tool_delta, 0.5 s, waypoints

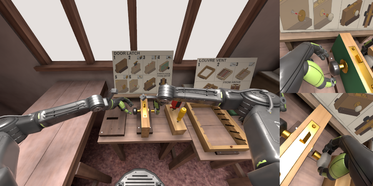R 110 497 363, 7 98 -19, -2 19 98, 38, tips 16 20 124, 24 73 125, 6 74 126, -10 43 56, -22 42 51. L -59 485 364, 71 69 -13, 3 -21 -98, 59, tips 15 -10 125, 23 -83 125, 7 -84 125, -10 -40 66, -21 -39 59. Base. Head 0 43. Camera 593, 0 69 72, 100 0 0

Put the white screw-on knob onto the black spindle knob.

R500500500500500500485t500520495i499490498m500489497r500499500l500500500 L503499530500501500501t500500500i500500500m500500500r500500500l500500500 B500500500
